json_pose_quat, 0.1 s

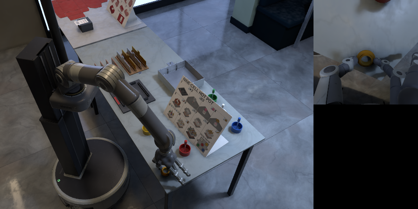R 642 -218 828, 4 -1 -100, 95 -31 4, 44, tips 0 -35 176, 30 124 157, 0 32 178, -30 124 157. Base. Camera 779 -1010 2199, -16 67 -73, 97 23 0
{"arm": {"position": [0.642, -0.218, 0.828], "rotation": [0.015, 0.811, 0.585, 0.011], "gripper": 0.044, "thumb": [0.000, -0.035, 0.176], "index": [0.030, 0.124, 0.157], "middle": [0.000, 0.032, 0.178], "ring": [-0.030, 0.124, 0.157]}, "base": [0.000, 0.000, 0.000]}

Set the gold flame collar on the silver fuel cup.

{"arm": {"gripper": 0.024, "thumb": [0.000, -0.030, 0.175], "index": [0.030, 0.117, 0.163], "middle": [0.000, 0.026, 0.177], "ring": [-0.030, 0.119, 0.161]}, "base": [0.000, 0.000, -0.001]}
